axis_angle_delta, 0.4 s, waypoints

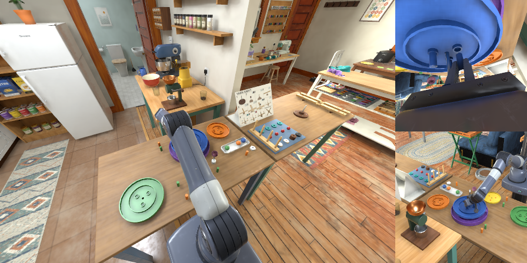R 640 -159 116, -24 -59 -77, 93 -37 -1, 14. Base. Head -30 42. Camera 15 112 749, 64 -37 -67, -49 -87 0

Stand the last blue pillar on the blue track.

position: 0.1 0.3 -0.7; rotation: 0.08 0.28 0.96 0.1; gripper: 0.0
base: 0.0 0.0 0.0
